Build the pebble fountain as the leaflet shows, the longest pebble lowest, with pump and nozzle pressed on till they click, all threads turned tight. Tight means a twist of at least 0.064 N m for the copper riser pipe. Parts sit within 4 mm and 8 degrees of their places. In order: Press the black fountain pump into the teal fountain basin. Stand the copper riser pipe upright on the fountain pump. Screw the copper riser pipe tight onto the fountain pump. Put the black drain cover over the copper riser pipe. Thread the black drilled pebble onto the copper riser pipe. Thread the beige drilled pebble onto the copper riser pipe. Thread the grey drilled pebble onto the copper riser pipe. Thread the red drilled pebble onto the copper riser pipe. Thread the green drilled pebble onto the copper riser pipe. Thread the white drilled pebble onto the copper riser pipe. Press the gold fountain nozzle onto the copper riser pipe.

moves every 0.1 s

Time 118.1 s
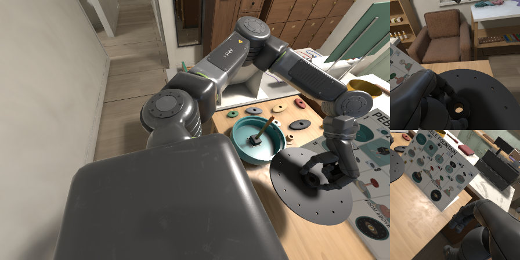C556 R609580186492599512582500557031t515524624i524569625m506570625r490540566l478540560e548552105 L590604278463589472439500579022t515480624i515430626m507456564r490459557l478459552e535546359 E575556

L488461545499477501500i503522493m500499499r499499499l500499499e445483526
L488465548500477501500e443487522
L487470550501477500500t503479495r499499499e442493518
L487475553501476500500e440500515
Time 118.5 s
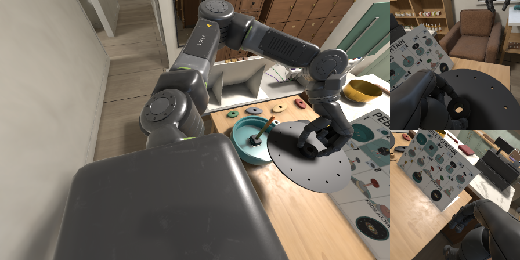C556 R609580186492599512582500557031t515524624i524569625m506570625r490540566l478540560e549552105 L587591294473588462418500558022t515480624i515430626m507455563r490458556l478458551e512540368 E575556

L486483555500476500500e444508510
L486491557500476501500e445514507
L486499557500477501500e450518503
L487508556500477500500
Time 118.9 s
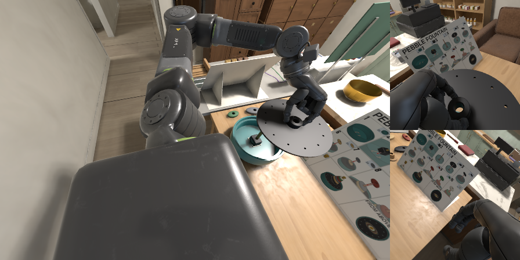C556 R609579186492599512582500557031t515524624i524569625m506570625r490540566l478540560e549552105 L581585319489588454403500523022t516480624i515431626m507455563r489458556l478458551e489545371 E575556

L489515547500479500500
L492519533501484500500
L496516519501489501500
L499508507
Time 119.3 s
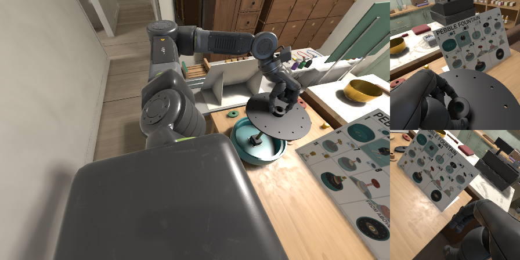C556 R609579186492599512582500557031t515524624i524569625m506570625r490540566l478540560e549552104 L578592334501588453400500499022t516480624i515431626m507455563r489458556l478458551e477552370 E575556

hold
hold
hold
hold
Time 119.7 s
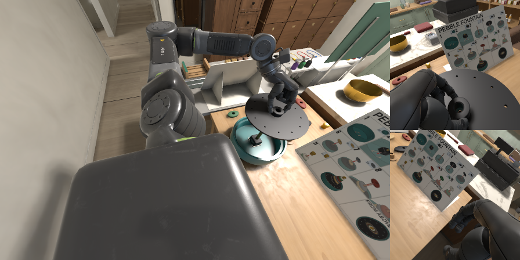C556 R609579186492599512582500557031t515524624i524569625m506570625r490540566l478540560e549552105 L578593334501588453400499498022t516480624i515431626m507455563r489458556l478458551e476553370 E575556

hold
hold
L501498500
hold
